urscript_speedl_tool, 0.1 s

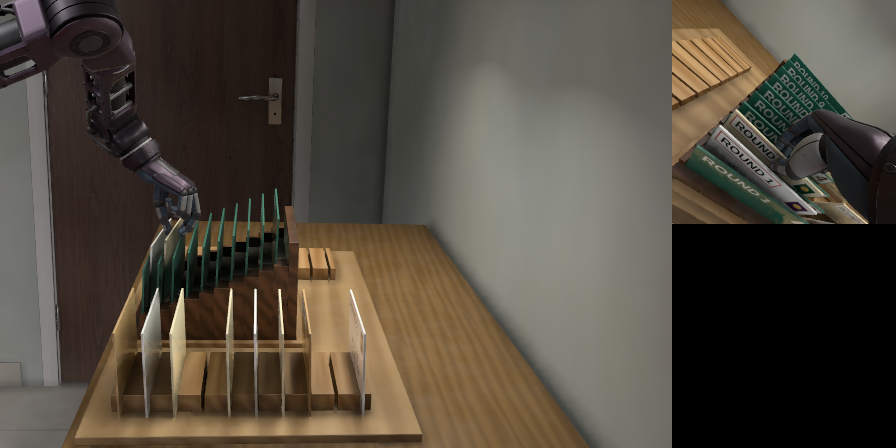R -245 362 1264, -2 100 -4, 100 2 7, 8, tips 13 29 105, 20 49 105, 6 50 105, -8 34 54, -19 33 48. Base. Camera 521, 1 26 96, 100 -4 0

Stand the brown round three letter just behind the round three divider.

speedl(in_tool([-0.001, 0.000, -0.030, 0.00, 0.00, 0.00]), a=5)
rq_move(227)
set_thumb([0.000, 0.000, 0.000])
set_index([0.000, 0.000, 0.000])
set_middle([0.000, 0.000, 0.000])
set_ring([0.000, 0.000, 0.000])
set_little([0.000, 0.000, 0.000])
set_base([0.000, 0.000, 0.00])
